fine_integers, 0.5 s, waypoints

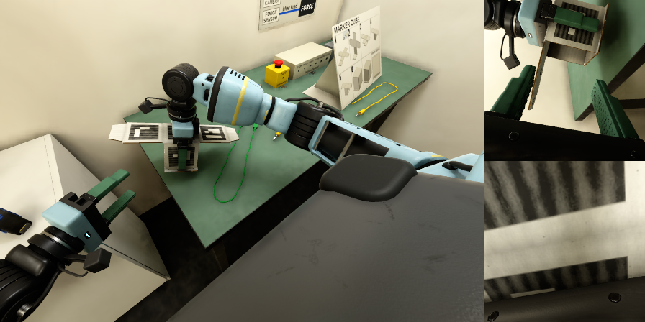R 601 -138 814, -1 29 -96, 93 -36 -11, 92. L 518 15 887, 51 -84 -18, 3 22 -97, 60. Base. Camera 197 -48 1232, 50 -39 -77, -62 -78 0
60082,-13778,81416,-23904,-16163,-2296,9237,51846,1461,88669,-4272,20836,-16738,6043,0,0,0

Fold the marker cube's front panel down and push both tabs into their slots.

58667,-11410,85129,-24061,-9472,-4524,8481,49425,1179,93324,-788,22913,-13669,6043,-9,4,1
